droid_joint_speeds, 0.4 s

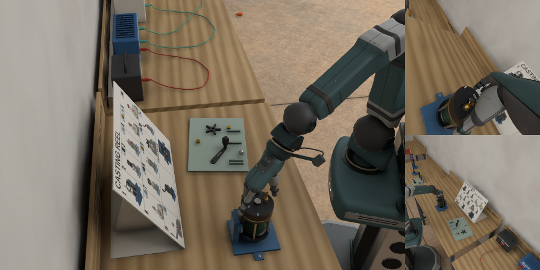R joints -47 -5 123 26 -1, 358 339 140, 0 -1 -100, 68 73 -1, 67, tips 15 -9 124, 15 102 125, 6 44 74. Torso joints 476. Base. Camera 339 1039 969, 17 -73 -66, -97 -23 0

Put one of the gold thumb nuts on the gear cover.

[0.00, -0.03, -0.06, 0.09, 0.00, 0.31, 0.000, 0.000, 0.000, 0.000, 0.000, 0.000, 0.000, 0.000, 0.000, 0.000, 0.000, 0.000, 0.000]
